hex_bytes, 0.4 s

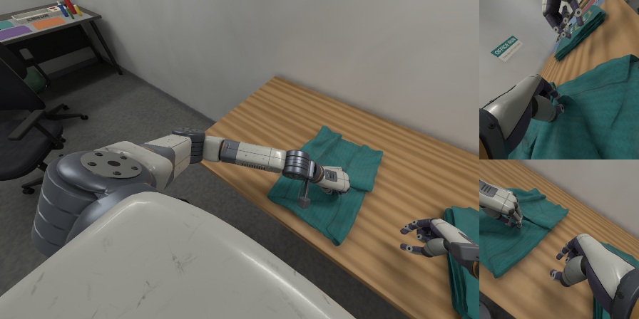R 436 504 107, -23 97 12, 47 0 89, 15, tips 15 26 124, 15 67 125, 6 44 74, -10 41 66, -21 39 60. L 326 571 270, 37 92 10, -92 35 20, 0, tips 16 -41 122, 17 -55 124, 7 -45 62, -11 -43 56, -22 -42 51. Base. Head 39 54. Camera 610, 0 81 58, 100 0 0

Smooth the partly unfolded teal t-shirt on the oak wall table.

800800800800800800D7E80080080080080080080080080080080080080080080081D80483F7E4803802FFF800800800800800800800800800800800800800800800800800800800800
